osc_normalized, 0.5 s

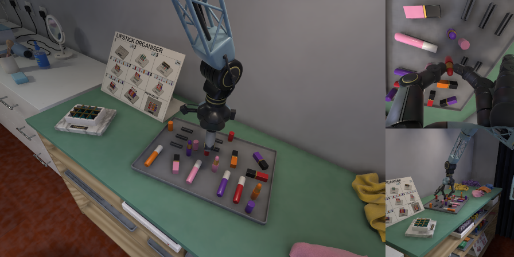R 723 -272 84, 6 2 -100, 93 36 6, 11, tips 0 -18 176, 30 111 168, 0 16 178, -30 113 166. Camera 224 -422 581, 70 30 -65, 45 -89 8

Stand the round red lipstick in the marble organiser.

[-0.064, 0.438, 0.467, 0.003, -0.007, -0.005, 1.00, 0.000, 0.000, 0.000, 0.000, -0.012, 0.003, 0.000, 0.000, 0.000, 0.000, -0.076, 0.038]
